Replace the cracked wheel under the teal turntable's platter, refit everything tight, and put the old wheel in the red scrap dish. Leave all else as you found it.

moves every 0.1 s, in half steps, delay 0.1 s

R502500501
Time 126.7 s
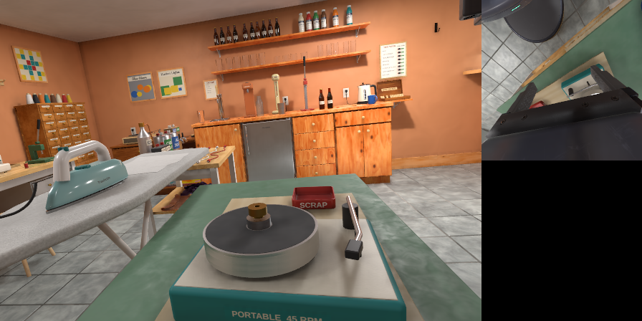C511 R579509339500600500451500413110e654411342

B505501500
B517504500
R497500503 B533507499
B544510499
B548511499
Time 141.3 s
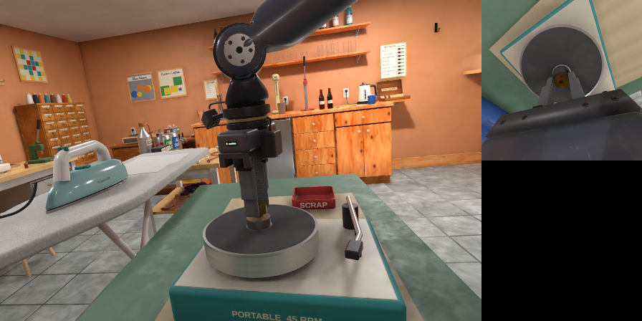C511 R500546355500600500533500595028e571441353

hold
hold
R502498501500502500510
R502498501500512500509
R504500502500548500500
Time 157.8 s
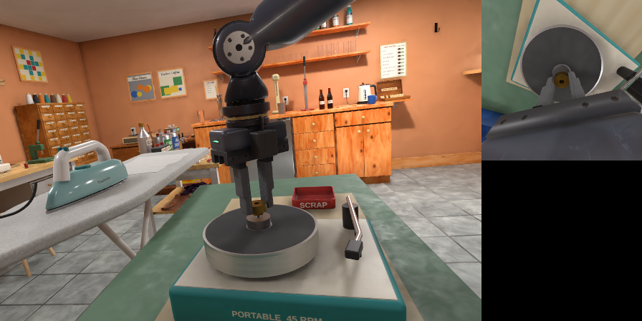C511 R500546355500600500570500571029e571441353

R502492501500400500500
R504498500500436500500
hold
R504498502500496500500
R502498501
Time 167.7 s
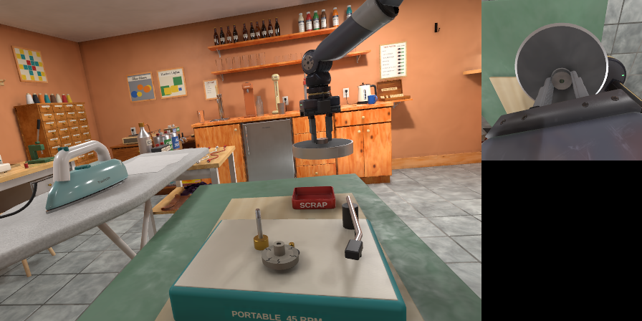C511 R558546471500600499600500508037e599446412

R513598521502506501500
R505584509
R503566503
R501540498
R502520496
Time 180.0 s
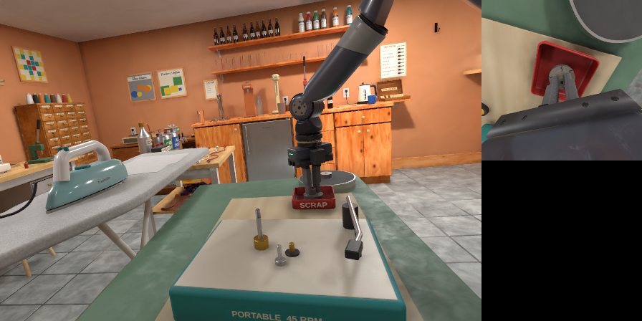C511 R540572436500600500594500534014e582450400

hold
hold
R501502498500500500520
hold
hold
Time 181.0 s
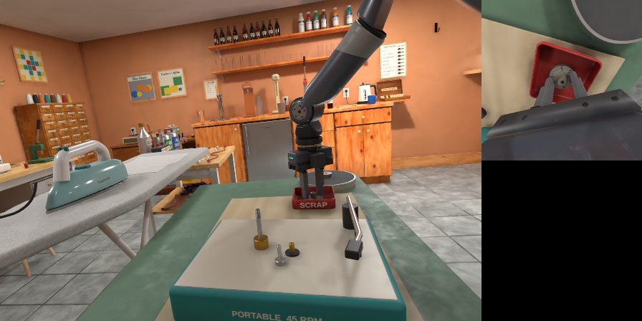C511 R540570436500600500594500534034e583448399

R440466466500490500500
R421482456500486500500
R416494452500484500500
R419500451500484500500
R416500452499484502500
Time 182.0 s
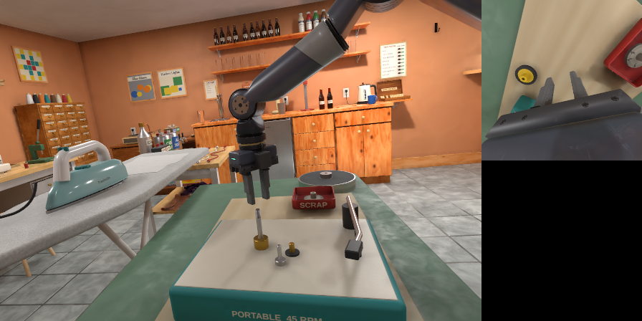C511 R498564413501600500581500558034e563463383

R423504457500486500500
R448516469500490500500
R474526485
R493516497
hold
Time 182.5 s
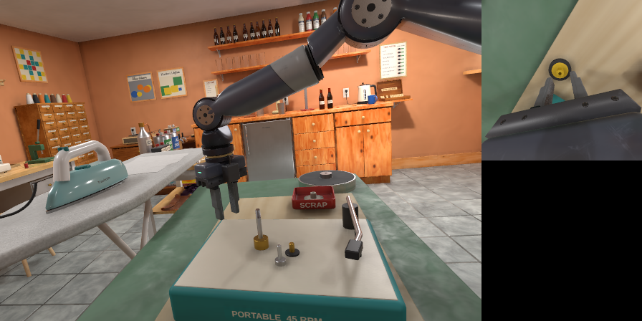C511 R483568404501600500575499566034e556476380

R502498501
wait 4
R504498502
hold
hold
hold
R499510502
R497522503501500503500
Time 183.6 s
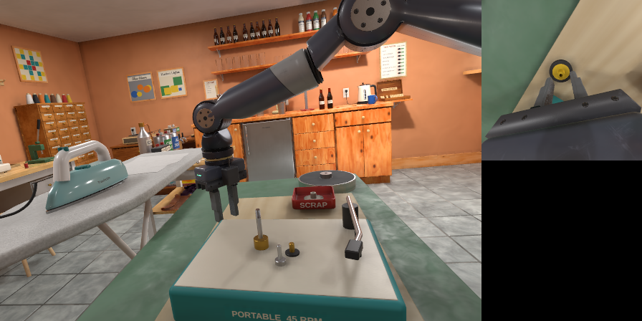C511 R483569405500600500576500565034e556477380

R499524502
R502518501
R502510501
hold
hold
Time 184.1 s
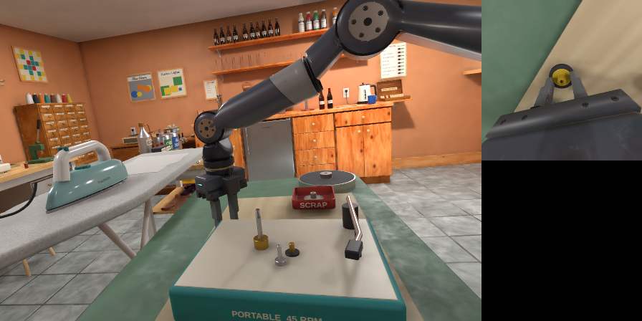C511 R482574405499600500576500565034e555480380

R502498501500500500466
hold
hold
hold
hold
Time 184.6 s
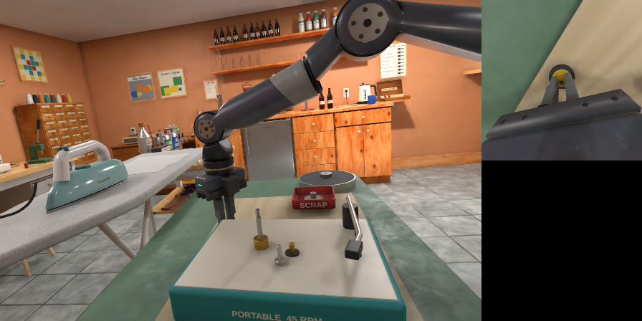C511 R482574405500600500576500565014e555480380

hold
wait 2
R503474499
R503446499
R505424493500498500500
R508410486500496500500
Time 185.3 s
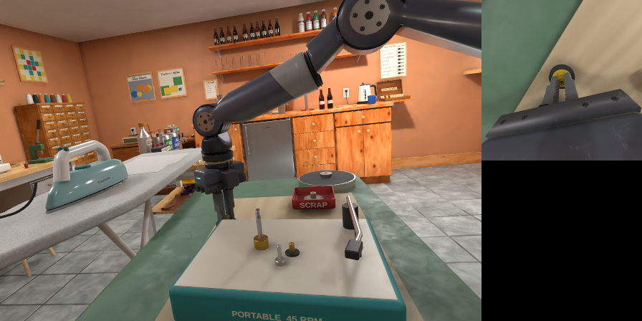C511 R482566405499600500576500566014e557473379

R513406473500494500500
R517412459498492499500
R524428443498490499500
R530440428500488500500
R532460418500486500500
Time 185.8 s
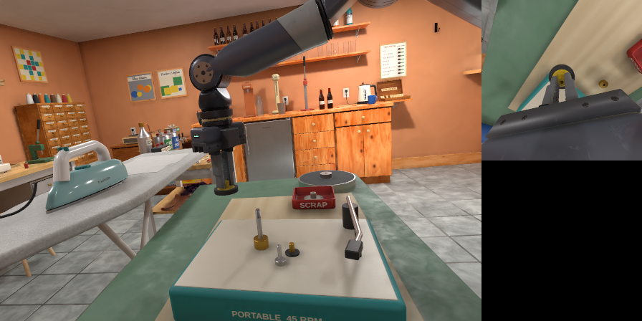C511 R486544393499600500570501571014e564453371

R535474411501484498500
R536488409500482500500
R537494407500482500500
R538498410498484499500
R539498408498484499500
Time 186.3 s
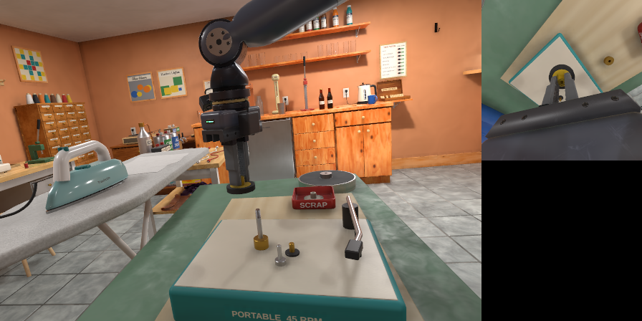C511 R495539368500600501558500581014e571441358

R538498410500484500500
R535502411500484500500
R531520422498486499500
R527540435498488499500
R517548466500492500500
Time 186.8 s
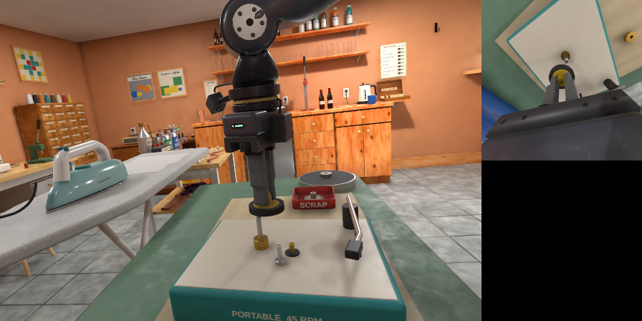C511 R504543345500600500546500589014e574437347

R506540490
R502524501
hold
hold
hold
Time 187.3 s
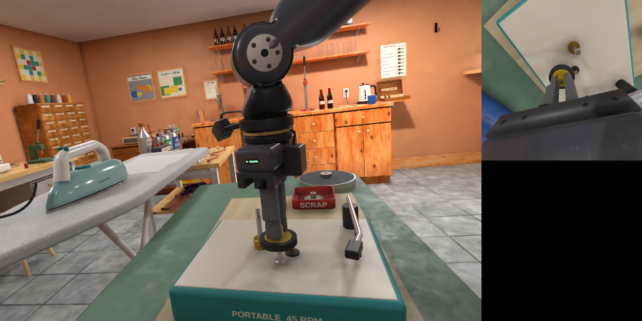C511 R506550342500600500544500590014e572439346

R504498502
R504502502
R502506501
R502508501
R502508501
R504510502
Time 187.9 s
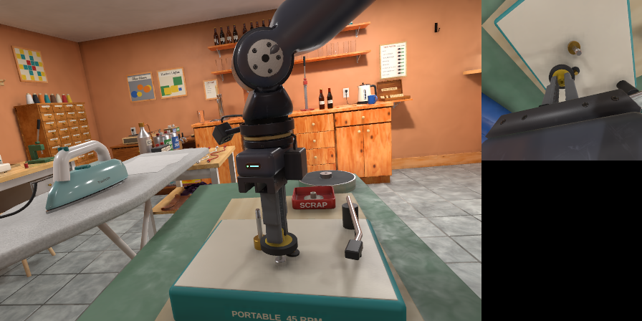C511 R506552342500600500544500590014e571440346

R504510502
R502508501
R502510501
R502510501
R502510501
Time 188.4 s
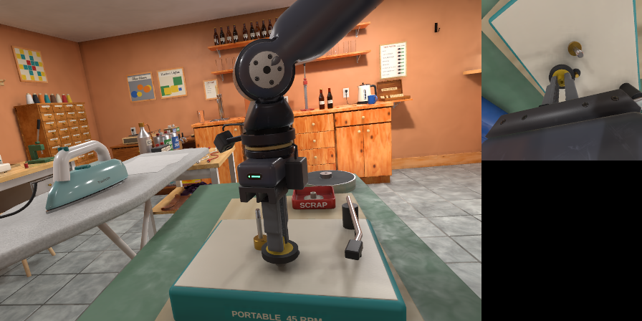C511 R506555342500600500544500590014e570442346

R502508501
R504508502
hold
hold
R502498501500500500500
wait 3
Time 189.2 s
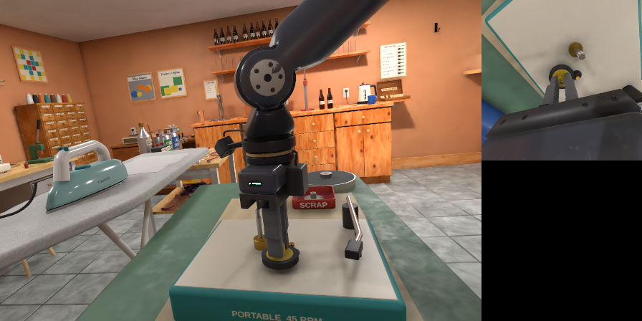C511 R506557342500600500544500590014e569442346

R502498501500500500520
hold
hold
hold
hold
hold
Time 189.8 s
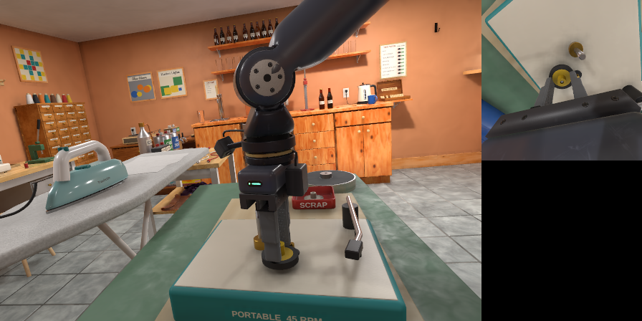C511 R505557342500600500544500590034e569442346

R504496502
R504476502
R504452502
R509430515500504500500
R517422533498508499524
R526444561498514499500
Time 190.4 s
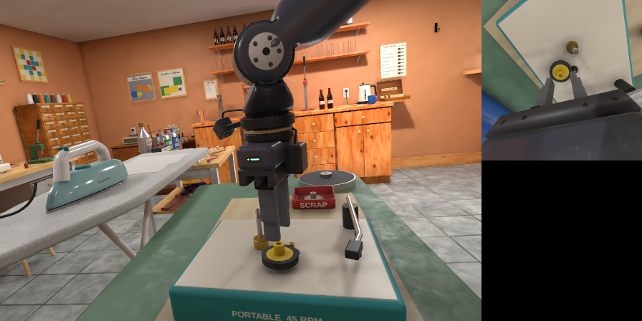C511 R507545344500600500546500589035e576435349

R535474586500520500500
R541492599500522500500
R541498598500522500500
R541500598500522500500
R541498598502522501500
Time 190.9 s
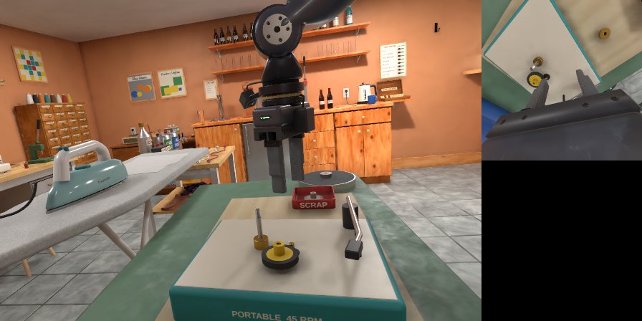C511 R516540368500600499562501579058e584429360

R541498598502522501500
R543498598500524500500
R541498598501524498500
R541500598501522498500
R542500596500522500500
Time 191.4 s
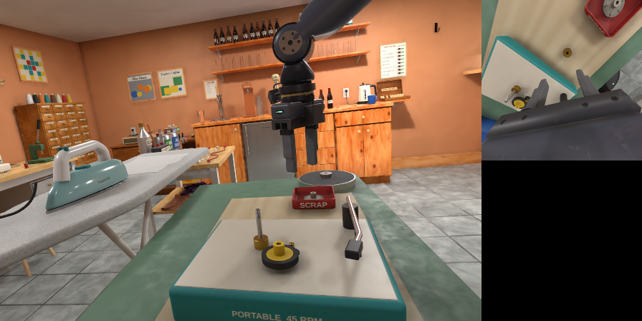C511 R528540395500600500578500563058e589428372

R541498598502522501500
R541498598502522501500
R541498598500522500500
R541498598501522498500
R541500598503524499500
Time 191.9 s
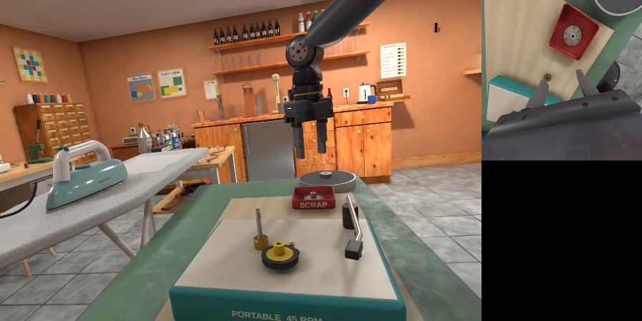C511 R539540422499600499589501545058e594430385

R541500598502524501500
R541498599500522500500
R540500597500522500500
R541500598502524501500
R542504596503524499500
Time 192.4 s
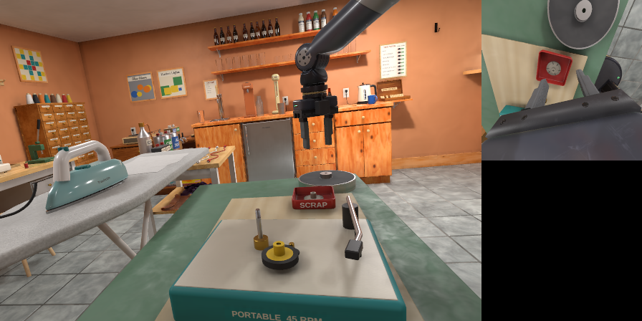C511 R550540450499600500597501524058e598436399

R539514592501520498500
R536536585500518500500
R534558575502518501500
R522578551502514501500
R513588531500508500500
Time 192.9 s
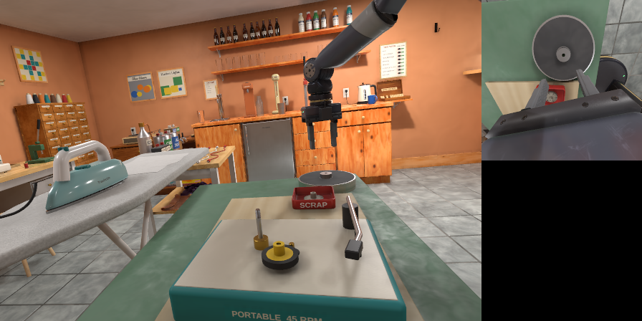C511 R560550473500600500600500506058e599449414

R507578514
R503554503
R501528498
R501506498
hold
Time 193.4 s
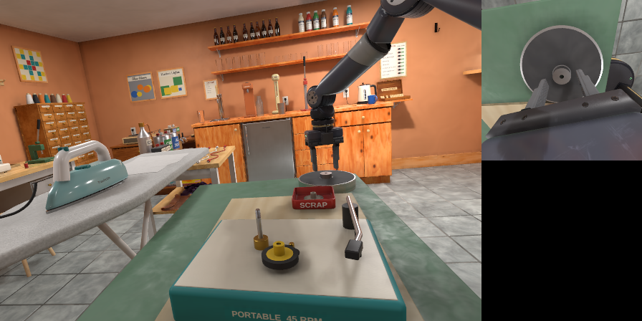C511 R561566476500600500600500504058e597457418

hold
R501498498
hold
R499498497
R500498496
hold
R501498498
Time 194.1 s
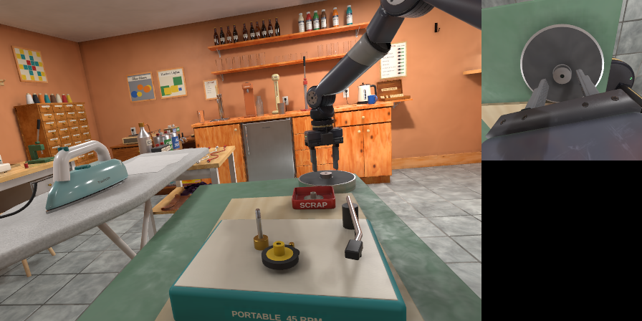C511 R560566476500600500600500504058e597457418

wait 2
R501510498
R501520498
R503524499
R502518501
R502510501
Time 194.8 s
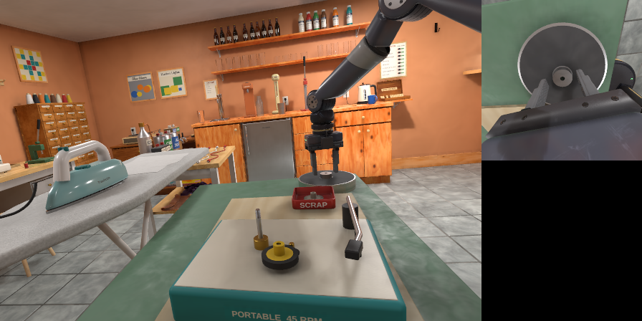C511 R560570476500600500600500504058e596460419

R501502498
hold
R501498498502500501460
R501498498500500500460
R501498498500500500460
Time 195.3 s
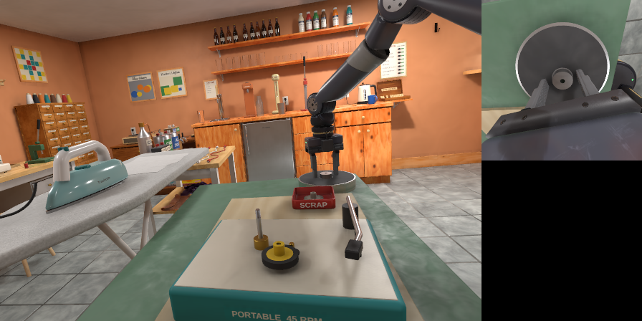C511 R560571476500600500600500504050e596460419

R503498499500500500460
R501498498500500500463
hold
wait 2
R501472498
R501442498
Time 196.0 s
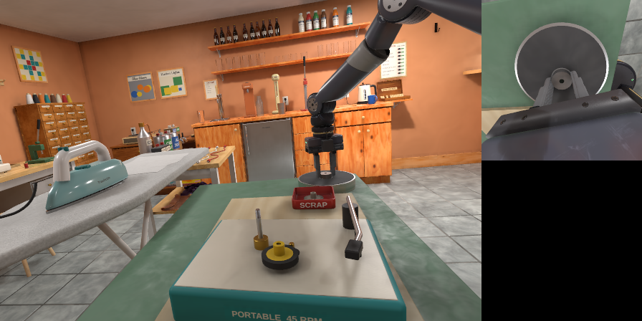C511 R560569475500600500600500504037e596459419

R500412496
R496394490502498501500
R489390476502494501500
R481400462500490500500
R472412443500486500500
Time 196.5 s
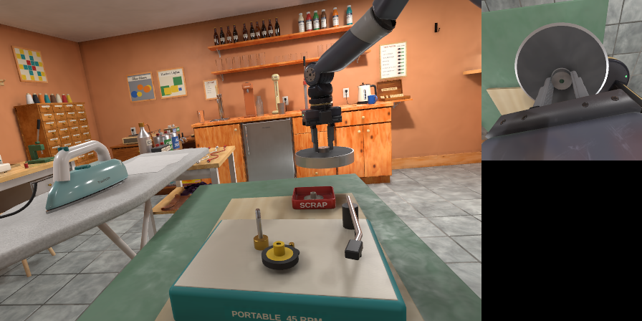C511 R558543470500600500600500508037e600444409

R465430429500484500500
R459450416500482500500
R456466408500478500500
R456480403500478500500
R455490405498478499500
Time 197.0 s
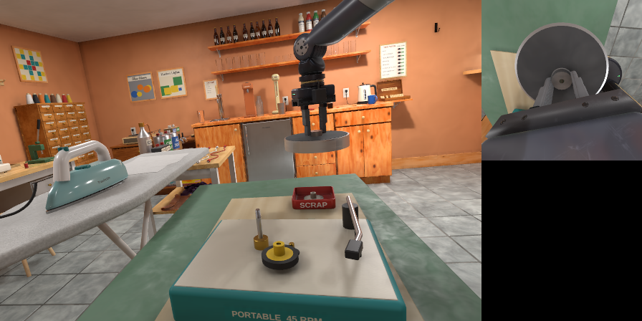C511 R546532447500600501597500526037e598432394

R453494405498478499500
R452496402499478502500
R455496401499478502500
R454496403500476500500
R453496405500478500500
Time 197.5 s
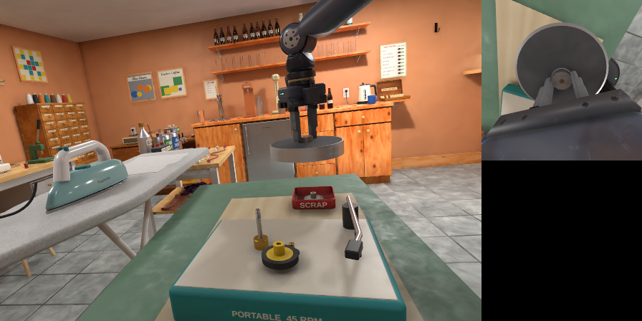C511 R533532421500600500588500547037e593429381

R455496405500478500500
R457494406499478502500
R454496403499478502500
R454496403500478500500
R455496405498478499500
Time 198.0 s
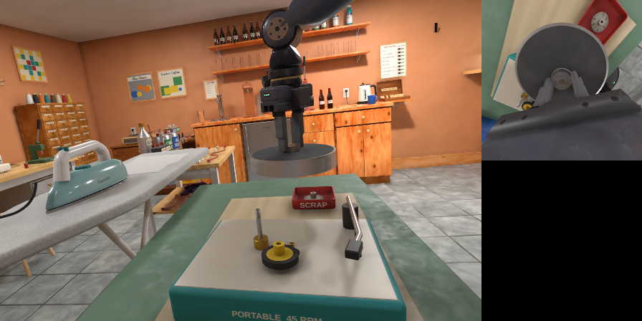C511 R520532394500600501577500564037e588429370

R453496405498476499500
R453496405499478502500
R455496405499478502500
R455496405500478500500
R456502408500478500500
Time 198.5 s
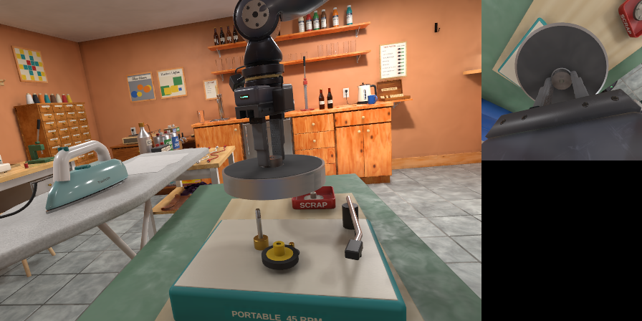C511 R506532368500600500561500579037e580432359

R460508414499480502500
R476522444499488502500
R489532474499494502500
R498520495
hold
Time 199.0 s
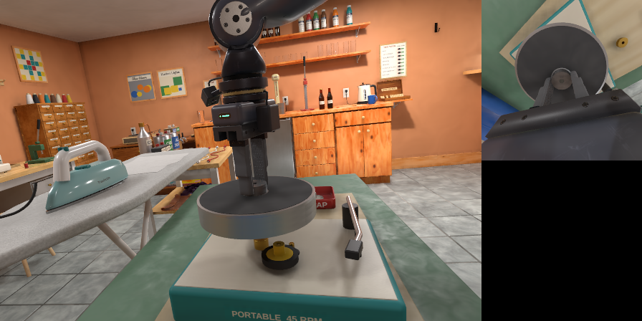C511 R500538354500600500552500585037e574438353

R504494502500500500500
hold
R502496501
R504498502
R504502502
R503504503
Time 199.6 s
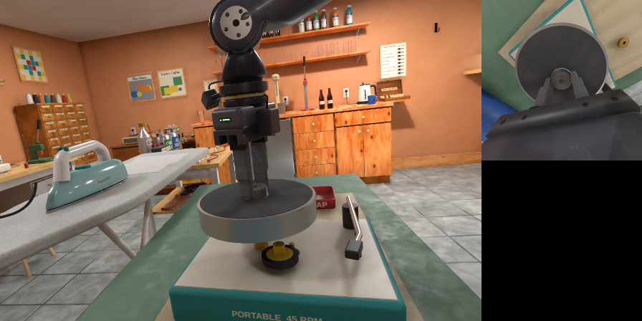C511 R500539354500600500552500585037e573438353

R504506502
R504506502
R502508501
R502506501
R503506499
